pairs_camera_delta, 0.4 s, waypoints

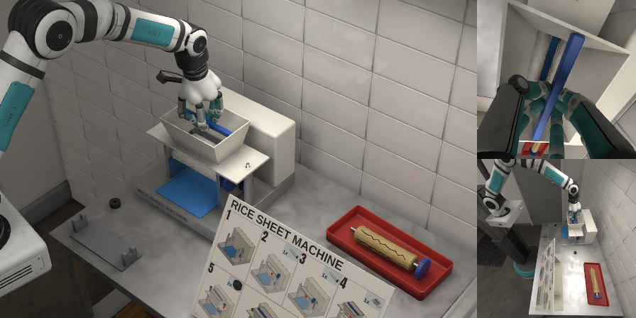R -78 -99 1965, 14 68 72, 95 -29 8, 11, tips 0 -24 146, 9 -1 150, 2 5 145, -6 9 148, -22 -9 146. Base. Camera 1438, -3 -76 -65

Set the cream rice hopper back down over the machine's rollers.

position x=+0 y=+2 z=+2 rotation rx=+0.1 ry=+0.0 rz=+0.0 grip=-9 thumb thumb_x=+0 thumb_y=+5 thumb_z=-2 index index_x=-10 index_y=+3 index_z=-5 middle middle_x=-4 middle_y=-6 middle_z=-4 ring ring_x=+6 ring_y=-8 ring_z=-5 little little_x=+6 little_y=+5 little_z=-3 | base forward=+0 left=+0 turn_left=+0.0
